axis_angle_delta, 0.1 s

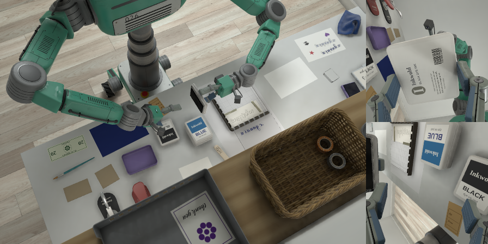R 481 -100 139, 2 74 -68, -4 -68 -74, 102. L 498 23 208, 1 -100 0, 0 0 100, 82. Base. Camera 970 -371 1368, -33 23 -92, 48 87 4

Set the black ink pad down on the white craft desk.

right position: -0.5 1.2 2.8; rotation: 1.00 -0.03 0.03 14.4
left position: 0.0 0.0 0.0; rotation: -0.90 -0.16 0.40 0.1; gripper: 7.1
base: 0.0 0.0 0.0
